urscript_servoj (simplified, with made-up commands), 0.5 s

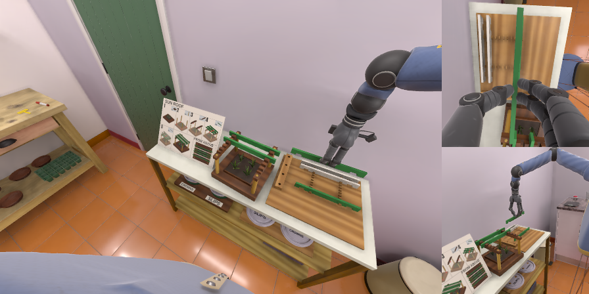R joints 115 33 -117 111 -71 14 -12, 723 -153 238, 1 0 -100, -100 5 -1, 4, tips 0 -14 175, 15 12 177, -15 12 177. Torso joints 748. Base. Camera 129 32 746, 63 33 -70, 46 -89 -1
servoj([2.0058, 0.5723, -2.0456, 1.9342, -1.2341, 0.2439, -0.2070])
rq_move(249)
set_thumb([0.000, -0.014, 0.175])
set_index([0.015, 0.012, 0.177])
set_middle([-0.015, 0.012, 0.177])
set_torso([0.748])
set_base([0.000, 0.000, 0.0000])

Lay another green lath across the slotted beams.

servoj([1.9847, 0.3977, -1.9656, 1.9419, -1.2245, 0.2444, 0.0260])
rq_move(255)
set_thumb([0.000, 0.010, 0.163])
set_index([0.015, -0.007, 0.168])
set_middle([-0.015, -0.007, 0.168])
set_base([0.000, 0.000, -0.0002])
